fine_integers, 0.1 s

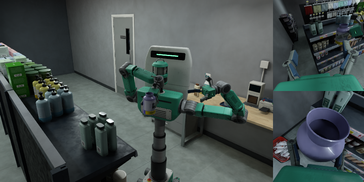R 466 116 552, 86 5 -50, 6 -100 0, 84. L 394 394 645, 75 -65 -14, -64 -76 8, 116. Base. Camera 1575 683 1109, -81 -48 -34, -51 86 -1
46646,11618,55230,-26981,-790,-15536,8364,39432,39362,64501,19482,-6385,16501,11600,0,0,0

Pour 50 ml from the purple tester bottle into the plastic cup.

46471,11529,55374,-26964,-785,-15549,7367,39260,39260,64584,19476,-6409,16517,11600,194,1502,560
